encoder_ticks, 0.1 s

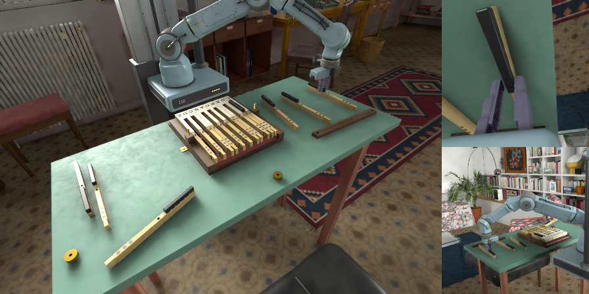R joints -53 62 -20 63 2 69 19, 534 460 36, -1 -1 -100, 9 100 -1, 16. Torso joints 520. Base. Camera 1089 -361 479, -68 37 -63, 53 85 -8
1442,2754,1823,2770,2067,2828,2259,16,520,0,0,2048

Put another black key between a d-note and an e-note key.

1443,2751,1825,2775,2072,2819,2259,0,520,0,0,2048
